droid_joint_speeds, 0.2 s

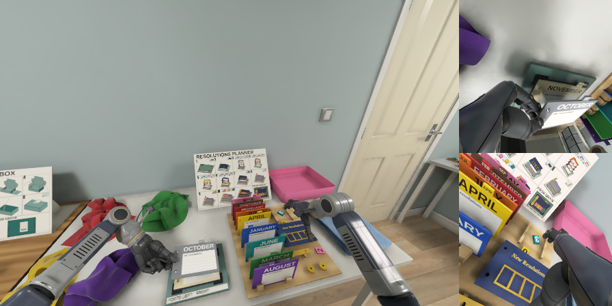R joints 69 50 -57 92 46 -79 0, 523 -397 75, 0 0 -100, 100 0 0, 96, tips 15 -36 106, 21 130 107, 4 130 108, -12 131 105, -30 123 86. L joints 36 65 -75 57 109 -100 81, 475 96 76, -52 -85 -6, -1 -7 100, 0, tips 15 -39 124, 23 -53 126, 6 -53 125, -10 -42 56, -22 -42 51. Torso joints 480. Base. Head -12 24. Camera 124 -20 615, 89 -19 -41, -21 -98 0

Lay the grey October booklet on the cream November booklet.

[0.00, 0.00, 0.00, 0.00, 0.00, 0.00, 0.00, 0.00, 0.000, 0.000, 0.000, 0.000, 0.000, 0.000, 0.000, 0.000, 0.000, 0.000, 0.000, 0.000, 0.000, 0.000, 0.000, -0.02, 0.03, -0.07, 0.06, -0.13, 0.06, 0.10, 0.99, 0.000, 0.000, 0.000, 0.000, 0.000, 0.000, 0.000, 0.000, 0.000, 0.000, 0.000, 0.000, 0.000, 0.000, 0.000, 0.000, 0.000, 0.000, 0.00, 0.00, 0.00]
